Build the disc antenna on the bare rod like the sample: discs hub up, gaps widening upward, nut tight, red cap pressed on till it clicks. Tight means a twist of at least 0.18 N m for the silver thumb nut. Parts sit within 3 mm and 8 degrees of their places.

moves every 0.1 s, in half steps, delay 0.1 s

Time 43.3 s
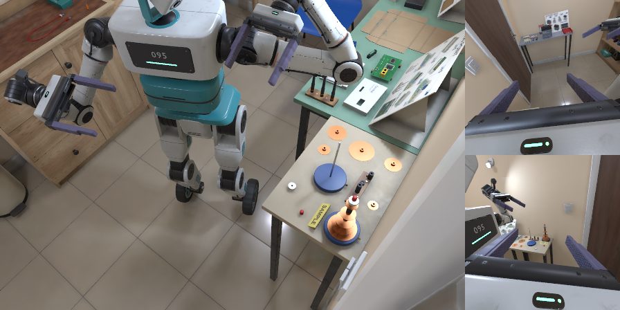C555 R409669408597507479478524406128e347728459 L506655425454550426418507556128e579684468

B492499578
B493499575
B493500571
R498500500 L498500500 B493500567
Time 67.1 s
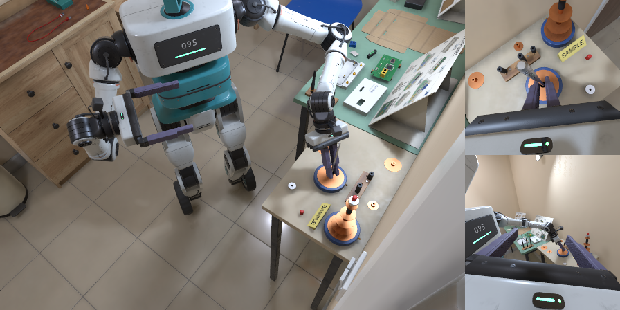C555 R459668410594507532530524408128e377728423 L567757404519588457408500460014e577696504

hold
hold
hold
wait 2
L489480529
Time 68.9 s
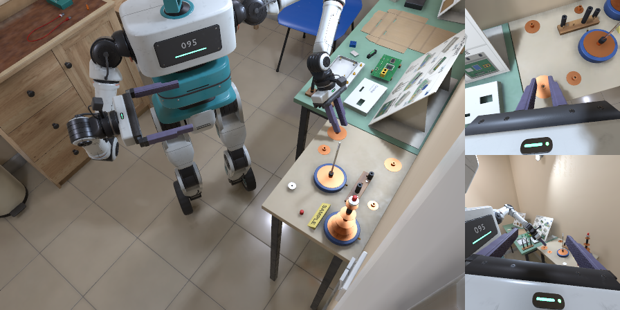C555 R459668410594507532530524408128e377728423 L583757454535586462427499431031e577660541

hold
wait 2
L500500498
hold
hold
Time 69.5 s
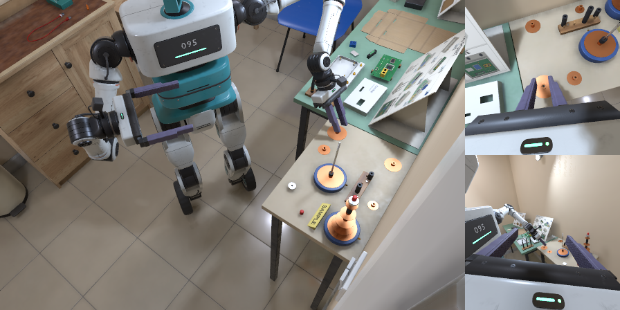C555 R459668410594507532530524408128e377728423 L583758454535586462428500431031e577660541

hold
L498520500
L498538502500500498500
L498534502
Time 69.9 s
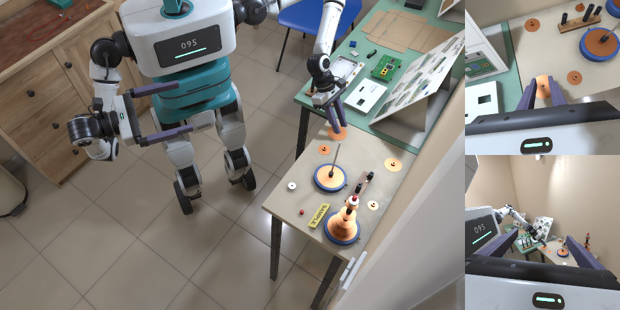C555 R459668410594507532530524408128e377728423 L583760454535586462428500431031e578662541

L500518500
L500508500
hold
hold
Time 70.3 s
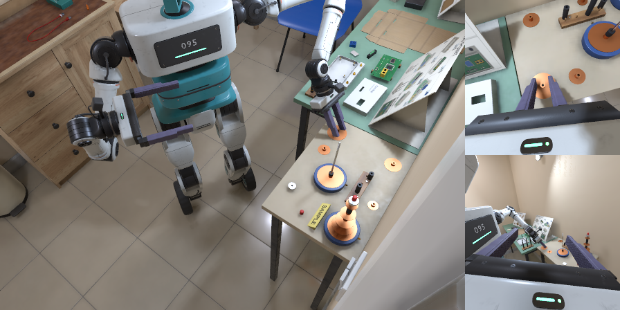C555 R459668410594507532530524408128e377728423 L583764454536585463428500431031e578665539

L500500500500500500469
hold
hold
hold
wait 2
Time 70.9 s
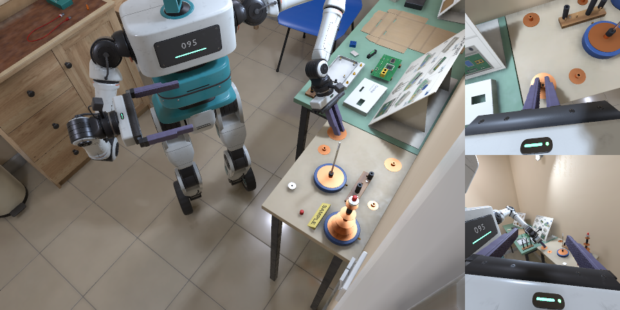C555 R459668410594507532530524408128e377728423 L583764454536585463428500431013e578665539

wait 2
L500468500
L499438496
L491422480500504500500
L486422463500506500500
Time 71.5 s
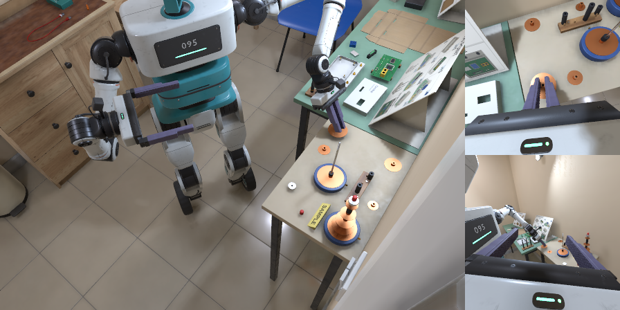C555 R459668410594507532530524408128e377728423 L583758454536585462428500431013e578661541

L482420448500508502500
L478422439500510502500
L478422437500510500500
L478422437500508500500
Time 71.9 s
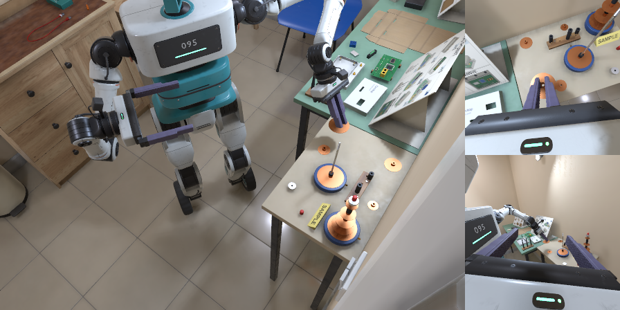C555 R459668410594507532530524408128e377728423 L579740444533586461424500436013e578663540

L478420437500508500500
L478420437500510500500e514558427
L478422437498510500500
L476422437498510498500
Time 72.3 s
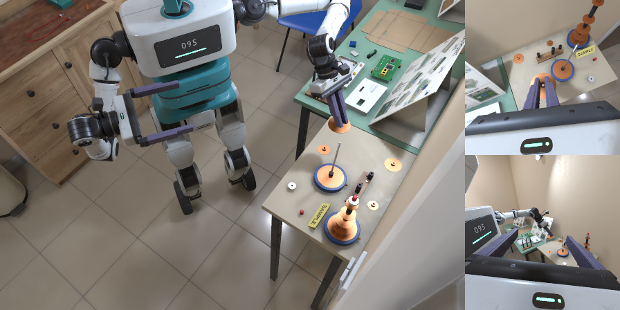C555 R459668410594507532530524408128e377728423 L574723431530586459419500441013e581676528

L477430431500510498500
L481440424500510500500
L484470412500508500500
L487498411498506500500
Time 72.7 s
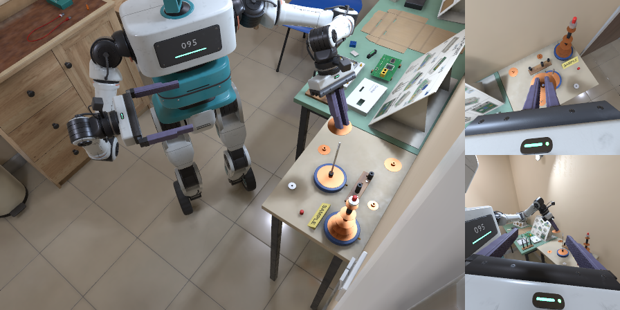C555 R459668410594507532530524408128e377728423 L569706413526586456414500448013e580684499

L492514442
L499518480
L502512500498502500500
hold
